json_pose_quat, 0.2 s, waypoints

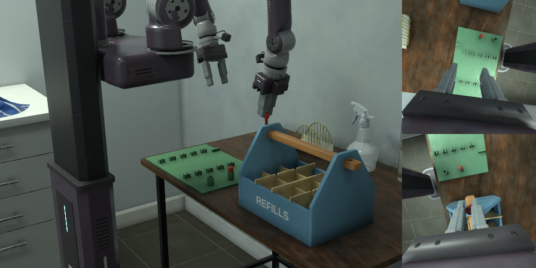R 371 -198 269, 1 30 -95, 100 -5 -1, 16. L 419 103 305, -3 -35 -93, -100 5 2, 50. Base. Camera -675 -1377 701, 54 79 -30, 82 -57 -3
{"right": {"position": [0.371, -0.198, 0.269], "rotation": [0.106, -0.717, -0.680, -0.107], "gripper": 0.016}, "left": {"position": [0.419, 0.103, 0.305], "rotation": [0.136, 0.678, -0.712, 0.118], "gripper": 0.050}, "base": [0.000, 0.000, 0.000]}

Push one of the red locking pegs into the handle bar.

{"right": {"position": [0.371, -0.199, 0.268], "rotation": [0.106, -0.717, -0.680, -0.108], "gripper": 0.000}, "left": {"position": [0.419, 0.104, 0.305]}}
